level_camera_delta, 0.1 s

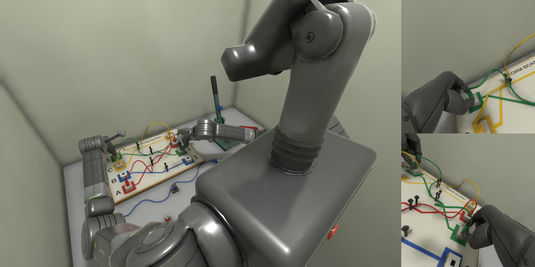R -84 621 663, -19 98 5, -55 -15 82, 0, tips 16 39 123, 16 60 126, 7 45 63, -11 43 56, -22 42 51. L -397 619 620, 10 96 24, 55 15 -82, 0, tips 17 -38 123, 17 -59 126, 7 -45 62, -10 -43 56, -22 -42 51. Base. Camera 674, 1 63 78, 100 -1 0

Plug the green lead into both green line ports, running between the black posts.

R501498503498500497500t503526488i507467484m500500500r500500500l500500500 L496502499495500498500t502471486i505532484m500500501r500500500l500500500 B500500500
